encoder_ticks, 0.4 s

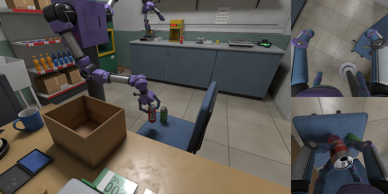R joints 12 -7 77 34 -89 -4, 608 -130 670, 24 25 -94, 83 46 33, 63, tips 0 -40 179, 42 -1 179, 0 42 179, -39 -1 178. L joints 17 125 130 -96 80 -11, 467 414 1261, 41 15 -90, 84 -45 30, 195, tips 0 110 179, 110 0 179, 0 -110 179, -110 0 179. Camera 855 -1005 1283, -28 83 -48, 95 32 -1
2182,1968,2924,2435,1033,1999,63,0,-40,179,42,-1,179,0,42,179,-39,-1,178,2244,3475,3527,956,2958,1925,195,0,110,179,110,0,179,0,-110,179,-110,0,179

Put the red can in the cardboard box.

2154,2002,3067,2498,906,2157,48,0,-32,176,30,0,175,1,28,174,-30,0,175,2244,3475,3527,956,2958,1925,195,0,110,179,110,0,179,0,-110,179,-110,0,179
